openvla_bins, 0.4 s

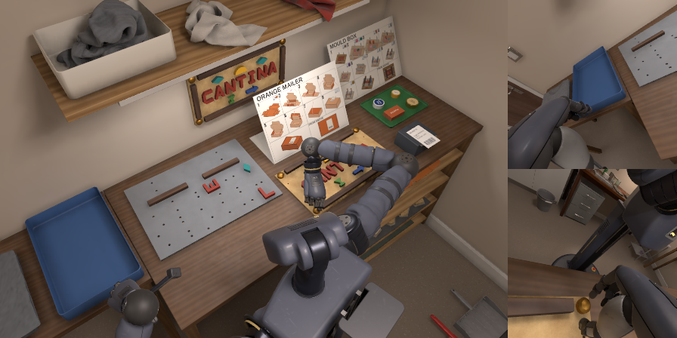R 235 128 1449, 4 64 76, 11 76 -64, 20, tips 14 22 124, 15 72 126, 6 44 71, -10 40 62, -21 39 57. L -297 353 1014, 3 64 76, 74 50 -45, 96, tips 15 12 123, 21 -106 124, 4 -106 125, -13 -107 122, -28 -104 102. Base. Camera 1246, -3 -64 -76

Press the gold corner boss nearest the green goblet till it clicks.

127 128 141 128 128 128 54 128 128 128 128 128 128 128 128 129 128 128 129 128 128 129 128 128 128 128 128 128 255 128 128 128 128 128 128 128 128 128 128 128 128 128 128 128 128 128 128
